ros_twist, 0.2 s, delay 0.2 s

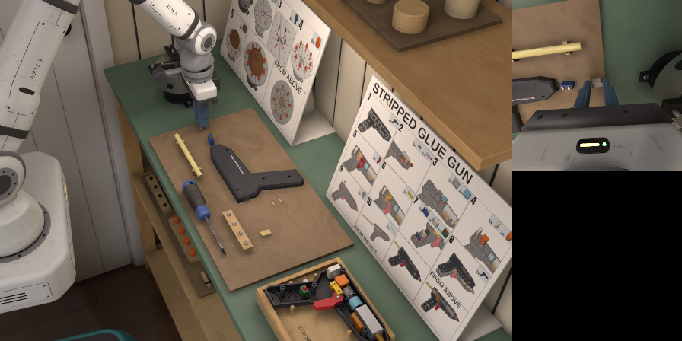R 497 266 37, 0 0 -100, -13 99 0, 23. Base. Camera 290 -936 1035, 20 69 -69, 96 -27 0

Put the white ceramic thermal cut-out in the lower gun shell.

twist: {linear: {x: 0.003, y: -0.031, z: 0.139}, angular: {x: 0.00, y: 0.00, z: 0.00}}
gripper: {position: 0.000}
cmd_vel: {linear: {x: 0.000, y: 0.000}, angular: {z: 0.00}}
